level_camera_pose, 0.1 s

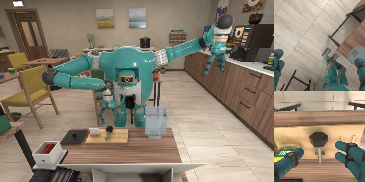R -184 518 686, -1 97 -24, 100 1 -1, 57, tips 0 -38 146, 12 37 146, -12 37 147. L 416 197 708, 0 100 0, -83 0 -56, 126, tips 0 75 145, 12 -74 147, -12 -74 147. Base. Camera 601, -1 41 91, 100 2 0
R454629421499597476600501499057t500500500i500500500m500500500 L604549427500600500417500444126t500500500i500500500m500500500 B500500500

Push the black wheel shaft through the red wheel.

R453636421499597476600501500057
